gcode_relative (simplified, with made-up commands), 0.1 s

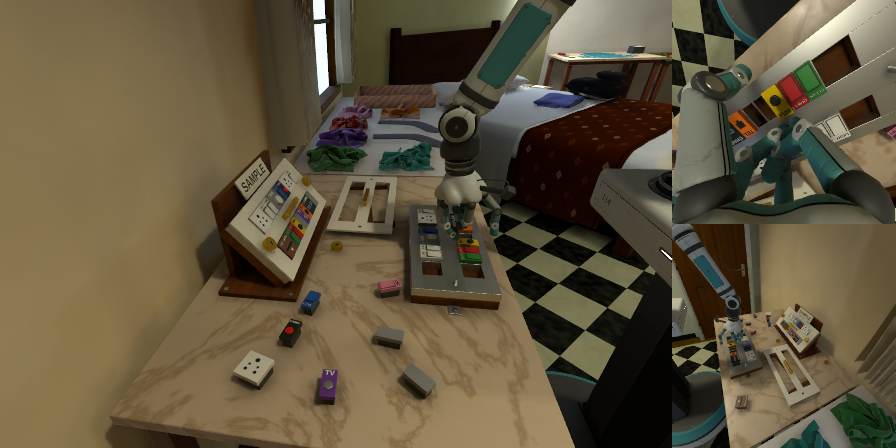R 392 -124 863, -14 0 -99, 99 1 -14, 49, tips 0 -69 149, -20 7 90, 8 11 147, -8 11 146, 14 4 117. Base. Camera 541 583 1294, 17 -84 -51, -99 -17 -5

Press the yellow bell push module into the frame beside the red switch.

G91 G1 X-6.8 Y-0.2 Z-3.0 A0.1 B0.9 C0.0 S44.9
M100 (thumb) 0.0 2.8 -0.4
